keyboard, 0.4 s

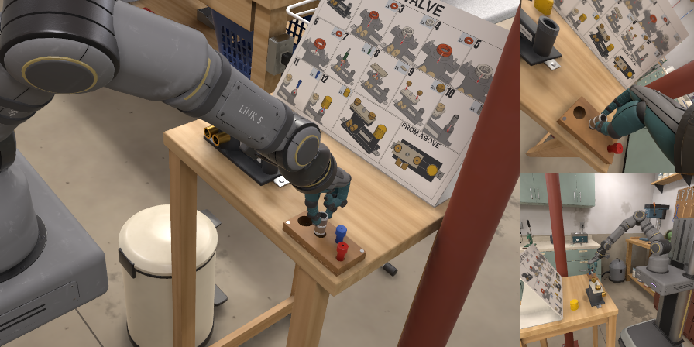R 137 594 666, 1 100 0, 78 -1 63, 4, tips 13 27 104, 13 51 105, 5 37 58. Base. Camera 644, 5 62 79, 100 -7 0

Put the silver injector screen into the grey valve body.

> a27 r33 w59 x4 middle 0 0 -2
